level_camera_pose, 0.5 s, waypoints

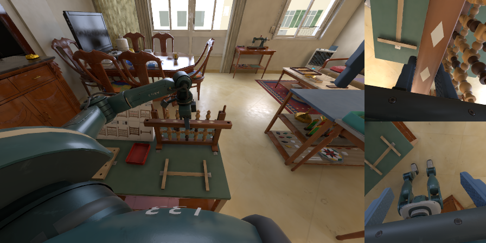R 305 72 156, 0 100 0, 86 0 -51, 110. L 25 384 430, 13 99 -1, 4 0 100, 30. Base. Head 31 41. Camera 662, 0 65 76, 100 0 0
R576518289500600500586500449110 L506596357513599499504500600030 B500500500 E500500

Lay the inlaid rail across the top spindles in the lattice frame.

L507575374513599500504500600010
